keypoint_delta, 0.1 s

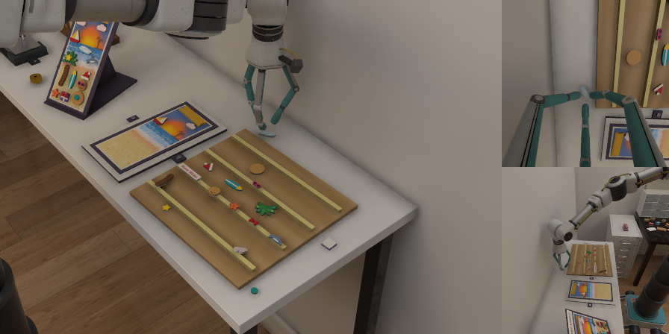R 31 887 1196, -1 100 -1, -98 -1 -21, 20, tips 0 -17 200, 14 8 200, -14 8 199. Base. Camera 925, 0 65 76, 100 0 0

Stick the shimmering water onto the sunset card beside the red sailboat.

R501501500506499500497499498t500500500i500500500m500500500 B500500500
